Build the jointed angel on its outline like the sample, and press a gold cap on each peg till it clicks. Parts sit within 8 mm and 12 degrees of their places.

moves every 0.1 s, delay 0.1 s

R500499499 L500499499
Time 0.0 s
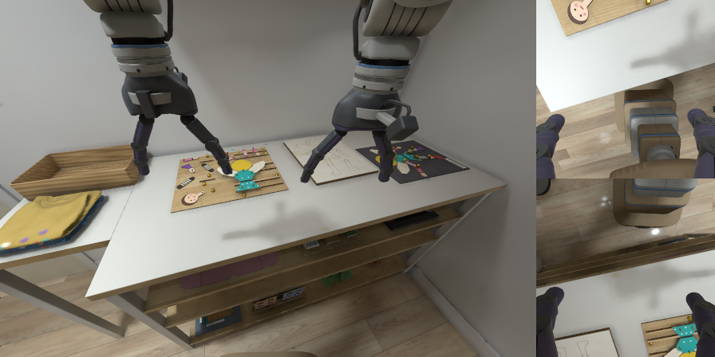C538 R537551317500600500400500499126t500426646i500574647e571481270 L464546317500600500600500500126t500575646i500426647e432480268 E499539

hold
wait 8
R500497498 L500497498
R500491498e500497506 L500492498e501493499
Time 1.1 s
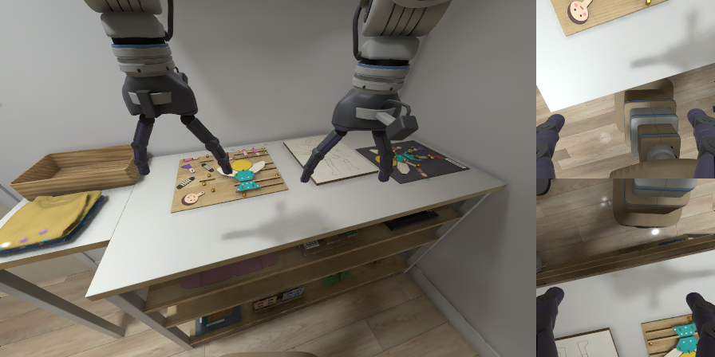C538 R537551317500600500400500499126t500426646i500574647e571480270 L464546317500600500600500501126t500575646i500426647e433480267 E499539

R500484498e500492509 L500484498e501485498
R500479499e499487509 L500478498e502479497
R500475498e496485506 L500475498e505478496
R500473499e495483504 L500473499e506478496
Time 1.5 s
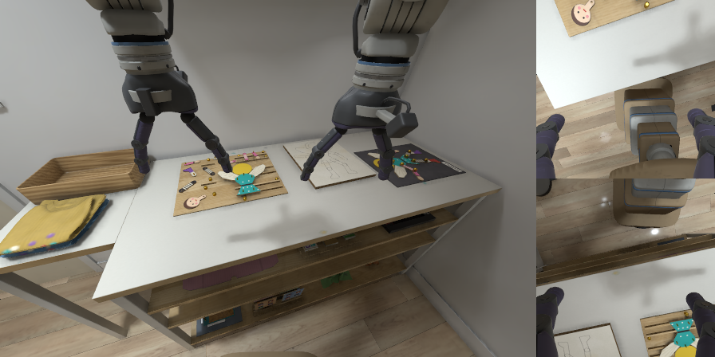C538 R537550318500600500400500500126t500426646i500574647e571483273 L464545318500600500600500501126t500575646i500426647e434479266 E499539

R500475499e495483504 L500474499e505479497
R500478499e496482503 L499477499e503480499
R499477498e496480501 L500477499e503479499
R500478498e497480501 L500478499e502479500
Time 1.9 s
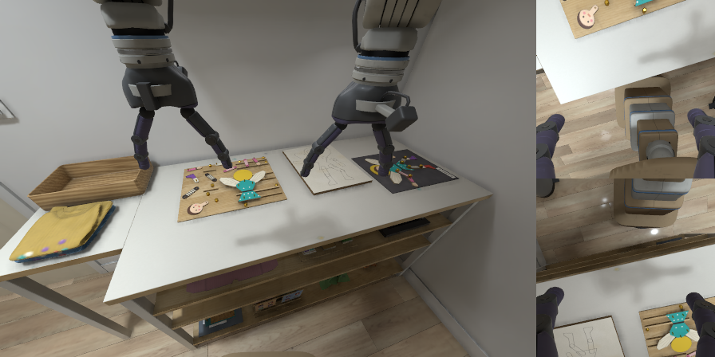C538 R537549319500600500400500499126t500426646i500574647e570484275 L464544319500600500600500500126t500575646i500426647e435478266 E499539

R500478498e497480500 L500478498e502480500
R500478499e497480500 L500478499e502480499
R500479499e497481501 L500479499e502480500
R500479499e498481501 L499479499e502480500
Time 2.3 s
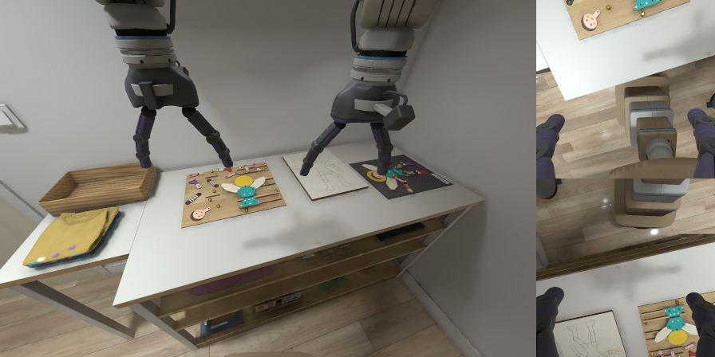C538 R537549320500600500400500499126t500426646i500574647e570484276 L464545320500600500600500500126t500575646i500426647e436478266 E499539

R500479499e498480501 L499479499e501479500
R500484498e501482503 L500483498e498480501
R500490498e502488504 L500490498e498486502
L500496499
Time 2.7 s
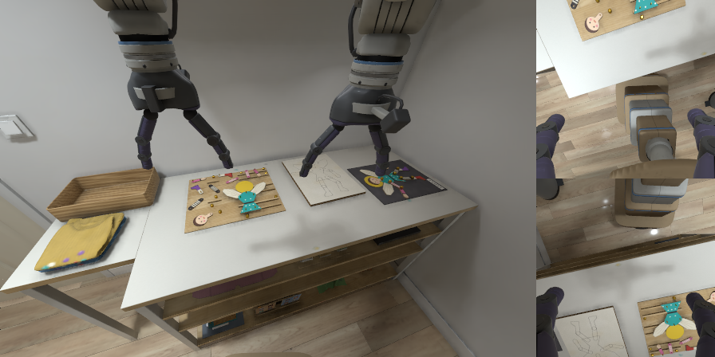C538 R537551320500600500400500500126t500426646i500574647e570485277 L464546321500600500600500501126t500575646i500426647e435478266 E499539

hold
hold
hold
hold
B500499503
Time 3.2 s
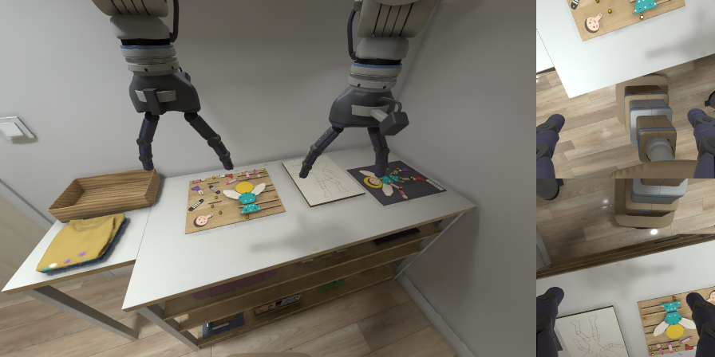C538 R536551320500600500400500499126t500426646i500574647e570485277 L464546321500600500600500501126t500575646i500426647e435478266 E499539

B499497508
B498494515
B497491521
B496488528
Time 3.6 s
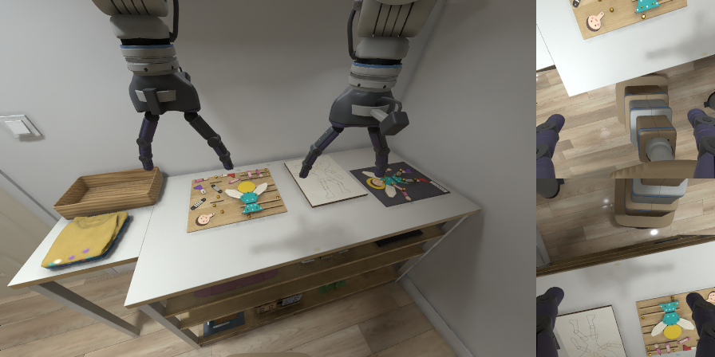C538 R537551320500600500400500499126t500426646i500574647e571485277 L464546321500600500600500501126t500575646i500426647e435478265 E499539

B495486536
B495484542
R500499499 B494481548
B493478553
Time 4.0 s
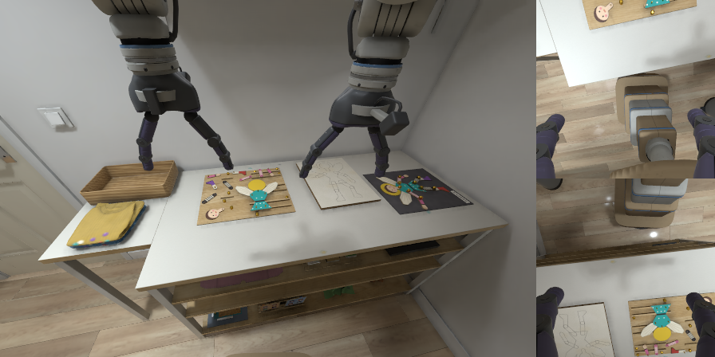C538 R537551320500600500400500499126t500426646i500574647e571485278 L464546321500600500600500501126t500575646i500426647e435478264 E499539

B493476557
B492474563
B492473567
B492472571
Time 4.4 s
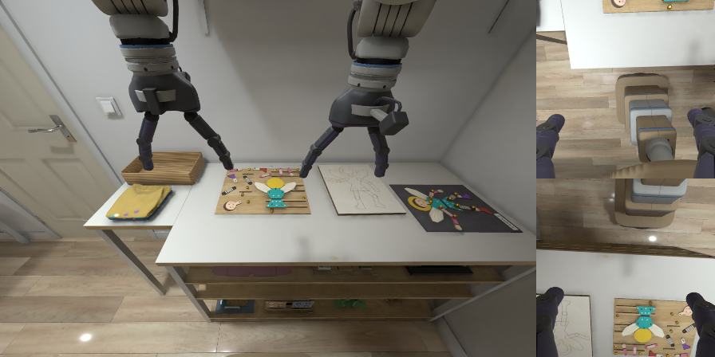C538 R536551321500600500400500499126t500426646i500574647e570485278 L464546321500600500600500501126t500575646i500426647e435478264 E499539

B491470574
B491468578
B491467580
B491466583
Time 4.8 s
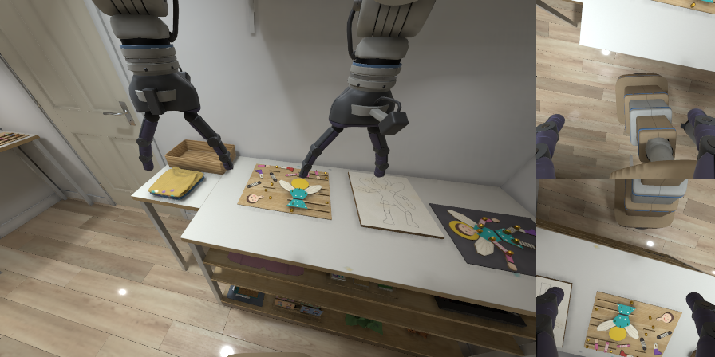C538 R537551321500600500400500499126t500426646i500574647e571485279 L464546321500600500600500501126t500575646i500426647e436478264 E499539

B490466583
B490466584
B490465586
B491465585
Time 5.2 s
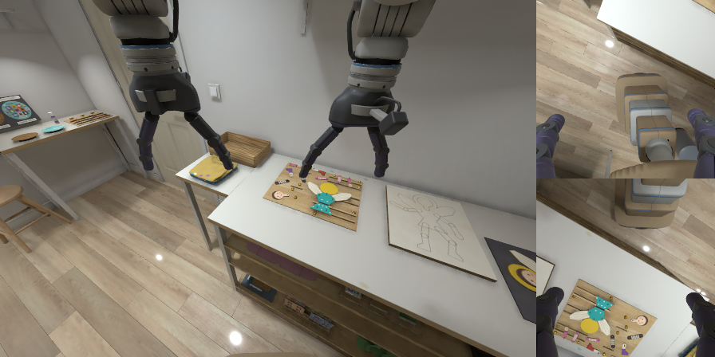C538 R537551321500600500400500499126t500426646i500574647e570485279 L464546321500600500600500501126t500575646i500426647e435478264 E499539

B491466583
B491466584
B491468579
B491468577
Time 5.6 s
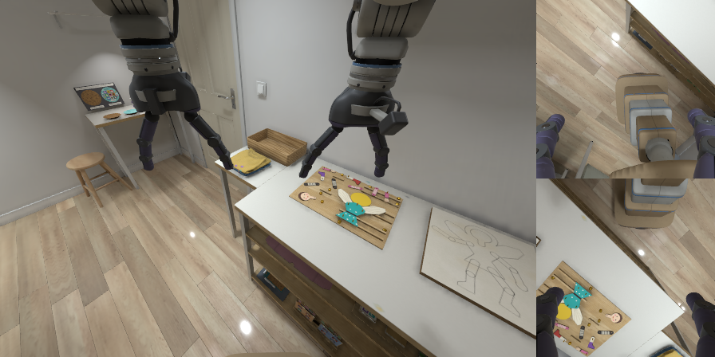C538 R536551321500600500400500499126t500426646i500574647e570485279 L464546321500600500600500501126t500575646i500426647e435478264 E499539

B491469575
B491471572
B492473567
B493475562
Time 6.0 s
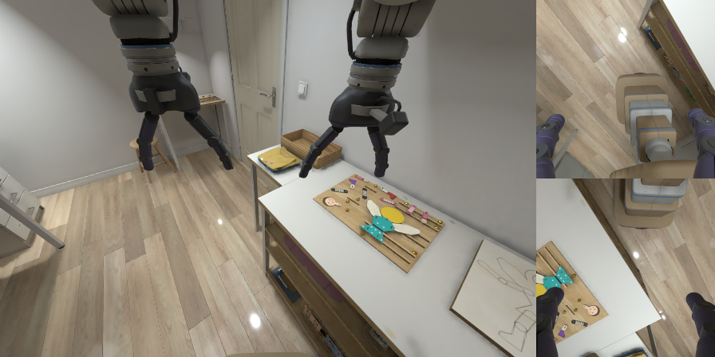C538 R536551321500600500400500499126t500426646i500574647e570485278 L464546321500600500600500501126t500575646i500426647e435478264 E499539

B493477556
B493479551
B494481546
B495484541
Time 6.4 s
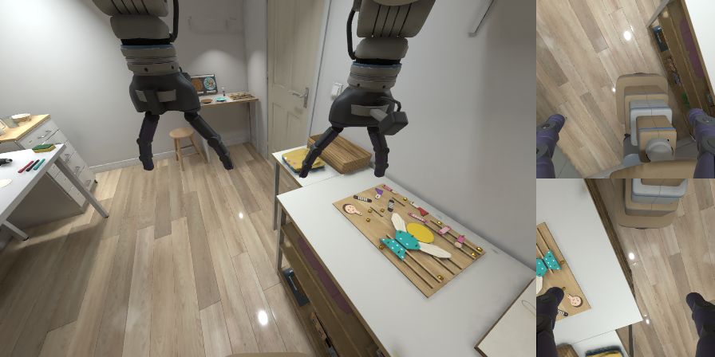C538 R536551321500600500400500499126t500426646i500574647e570485278 L464546321500600500600500501126t500575646i500426647e435478265 E499539

B496486535
B496489528
B497491521
B498494514
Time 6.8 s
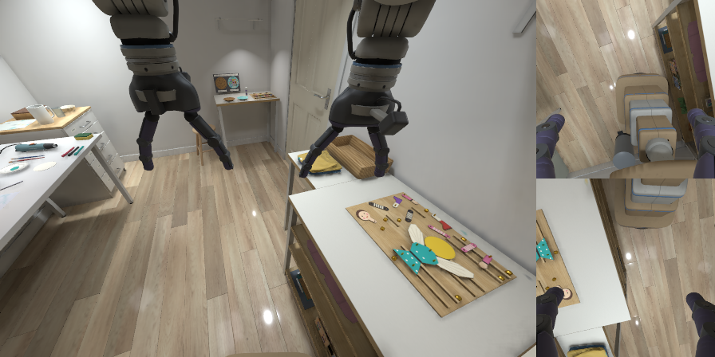C538 R536551321500600500400500499126t500426646i500574647e570485277 L464546321500600500600500501126t500575646i500426647e435478266 E499539

B499497507
hold
hold
E497500
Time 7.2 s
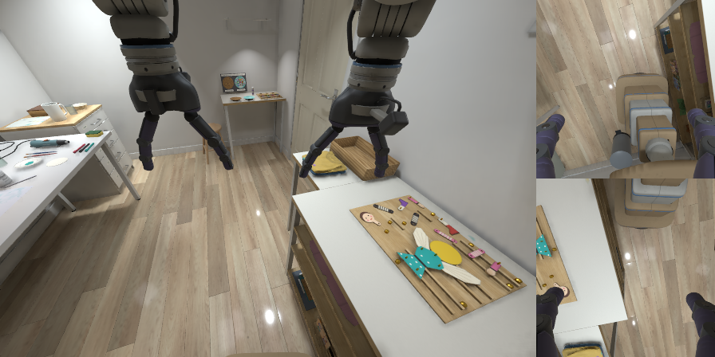C538 R536551321500600500400500499126t500426646i500574647e570485277 L464546321500600500600500501126t500575646i500426647e435478266 E499539

E480503
E450507
E416511
E387515
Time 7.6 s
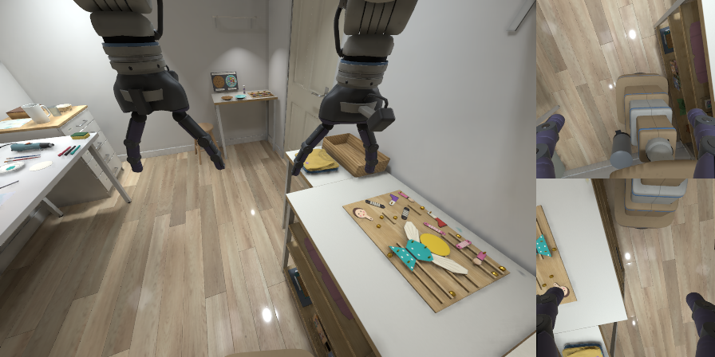C539 R526551324500600500401500488126t500426646i500574647e564484285 L453546316500600500599500512126t500575646i500426647e431478258 E492539

E372517
E372517
E390514
E420510
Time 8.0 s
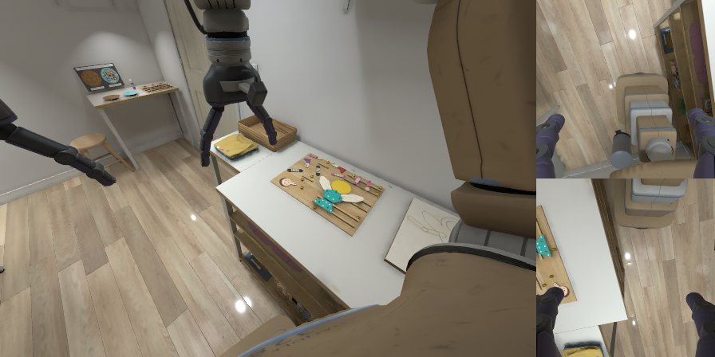C543 R475549325500600500420500440126t500426646i500574647e528483311 L416545281500600500580500560126t500575646i500426647e426476221 E462543

hold
hold
hold
hold
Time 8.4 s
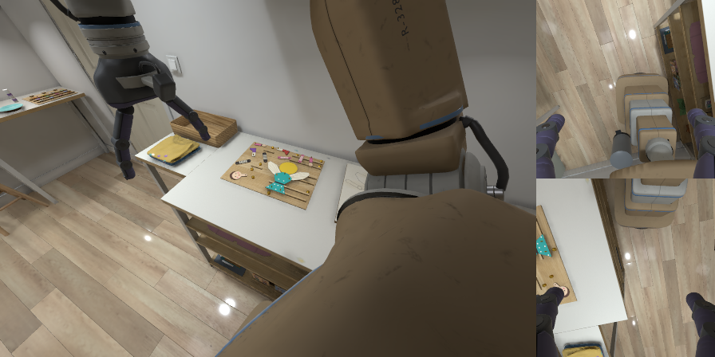C544 R456549318500600500435500424126t500426646i500574647e511483315 L408544263500600500565500576126t500575646i500426647e430476206 E450545

hold
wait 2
R507506503t500510500i500490500
R513514507t500512500i500488500e513502517
R518521512t500511500i500489500e520501520
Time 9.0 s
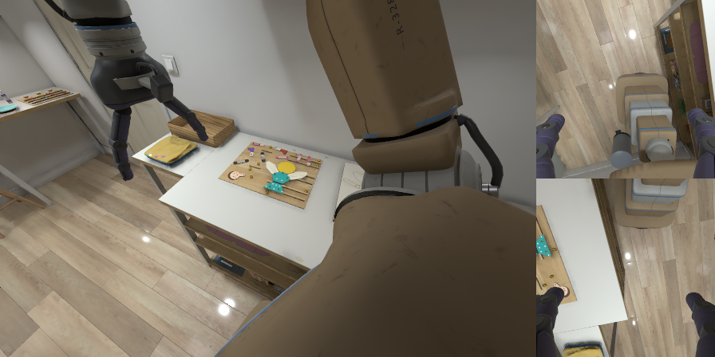C544 R457551319500600500435500424121t500431647i500568647e514483319 L407544263500600500565500576126t500575646i500426647e430476206 E450545

R522524513t500508499i500490499e521502520
R523525513t500506500i500489500e520507523
R523525513t500505500i500489500e517511524
R522525514t500506500i500488500e515512524
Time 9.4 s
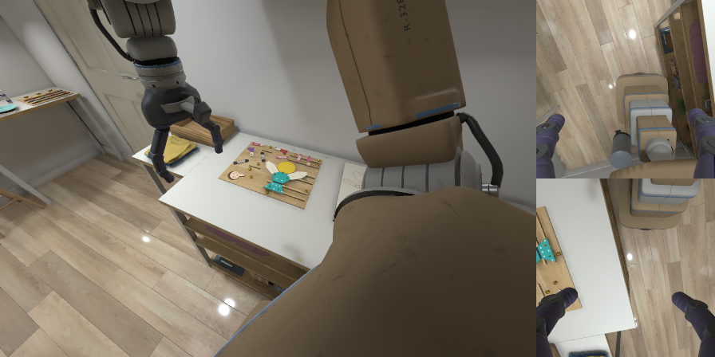C544 R466562325500600500435500424096t500442646i500554647e523485329 L407544263500600500565500576126t500575646i500426647e430476205 E450545

R522526514t500507500i500489497e514513522
R522525513t500508500i500489492
R522525513t500508500i500488486
R522525513t500508498i500488487
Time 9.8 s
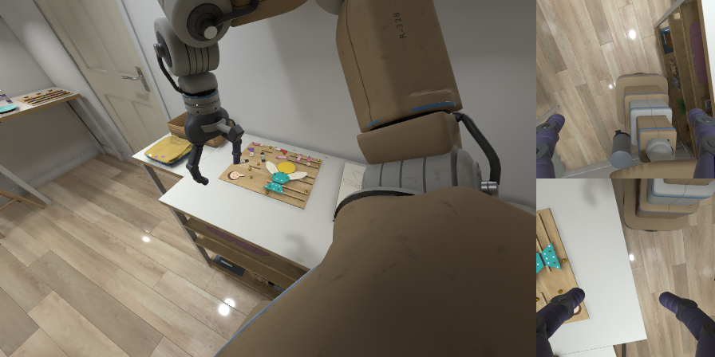C544 R475574331500600500435500424073t500450646i500540642e530491338 L407544263500600500565500576126t500575646i500426647e430476205 E450545

R521525513t500508494i500489491
R522525513t500508491i500489496
R522525513t500509489i500491499
R522526513t500511489i500488499
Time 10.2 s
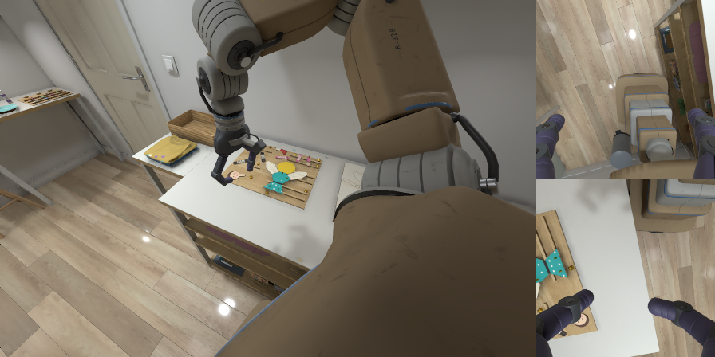C544 R484586337500600500435500424048t500461639i500526631e537498345 L407544263500600500565500576126t500575646i500426647e430476205 E450545

R521525513t500509493i500495500e514523515
R522525513t500507496i500495500
R521525513t500505499i500497500
R521525513t500505500
